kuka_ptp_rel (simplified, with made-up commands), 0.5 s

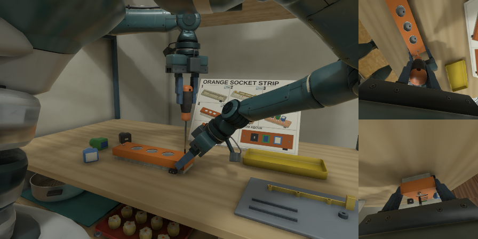R joints 56 48 -88 92 101 -35 -52, 460 -111 31, 14 66 -73, -98 21 1, 78. L joints 88 -7 -88 67 87 -92 -64, 461 -109 214, 1 1 -100, 67 -74 0, 33. Torso joints 449. Base. Camera -140 -244 281, 95 25 -20, 25 -97 1

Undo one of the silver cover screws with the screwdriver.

R: PTP_REL {A1 -0.34, A2 -0.27, A3 0.00, A4 -0.47, A5 0.08, A6 0.19, A7 -0.42}
R: GRIP(67.7)
L: PTP_REL {A1 -0.68, A2 0.73, A3 0.31, A4 0.91, A5 -0.44, A6 0.41, A7 -60.36}
L: GRIP(0.0)
SET_torso({t1 3.3})
